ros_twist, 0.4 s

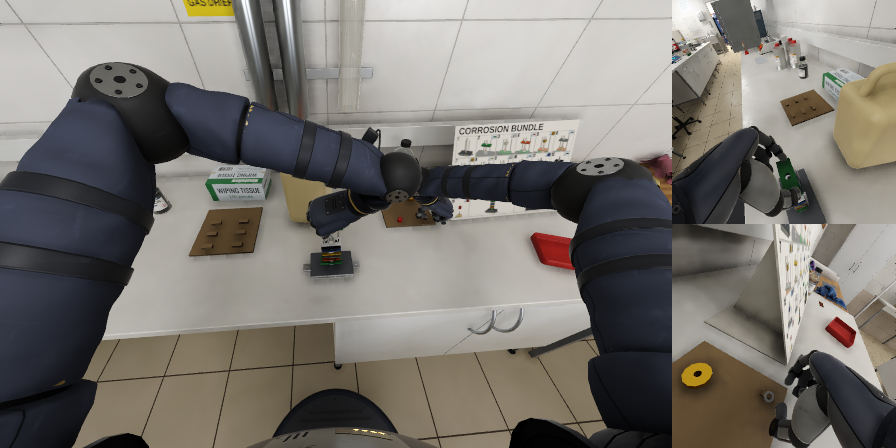R 650 -331 26, 17 1 -99, 5 -100 0, 14, tips 17 26 106, 17 68 108, 6 43 74, -10 40 66, -22 39 59. L 485 4 189, 39 -2 -92, 6 -100 5, 25, tips 16 -19 124, 15 -73 125, 7 -44 65, -10 -42 58, -21 -41 53. Base. Camera 129 -3 561, 68 -2 -73, -3 -100 0

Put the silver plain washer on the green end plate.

right_twist: {linear: {x: 0.028, y: 0.004, z: -0.038}, angular: {x: 0.00, y: 0.00, z: 0.00}}
right_gripper: {position: 0.015}
right_thumb: {thumb_x: 0.000, thumb_y: 0.000, thumb_z: 0.000}
right_index: {index_x: 0.000, index_y: 0.000, index_z: 0.000}
right_middle: {middle_x: 0.000, middle_y: 0.000, middle_z: 0.000}
right_ring: {ring_x: 0.000, ring_y: 0.000, ring_z: 0.000}
right_little: {little_x: 0.000, little_y: 0.000, little_z: 0.000}
left_twist: {linear: {x: 0.000, y: 0.000, z: -0.019}, angular: {x: 0.00, y: 0.00, z: 0.00}}
left_gripper: {position: 0.011}
left_thumb: {thumb_x: 0.000, thumb_y: 0.000, thumb_z: 0.000}
left_index: {index_x: 0.000, index_y: 0.000, index_z: 0.000}
left_middle: {middle_x: 0.000, middle_y: 0.000, middle_z: 0.000}
left_ring: {ring_x: 0.000, ring_y: 0.000, ring_z: 0.000}
left_little: {little_x: 0.000, little_y: 0.000, little_z: 0.000}
cmd_vel: {linear: {x: 0.000, y: 0.000}, angular: {z: 0.000}}
